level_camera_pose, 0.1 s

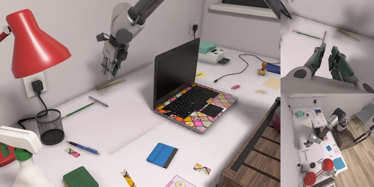R -122 402 911, -28 92 29, 68 -2 74, 21. Camera 1315, 0 48 88, 100 -1 0
R470600478472592529568498574021

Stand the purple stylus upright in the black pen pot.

R464613477470591527566500575021
